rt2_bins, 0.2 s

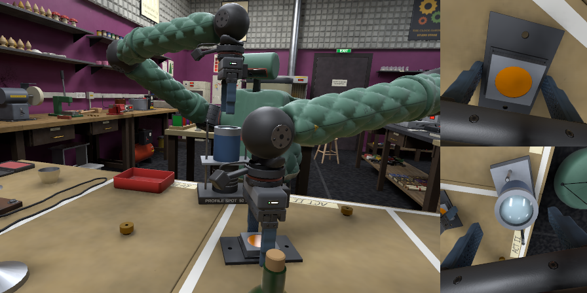R 656 144 246, 1 0 -100, -82 -57 0, 90. L 850 317 13, 0 0 -100, -82 -58 0, 79. Base. Camera 1277 449 280, -87 -45 -19, -47 88 4

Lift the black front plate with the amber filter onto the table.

0 125 129 117 128 128 128 47 128 128 128 128 128 128 92 128 128 128
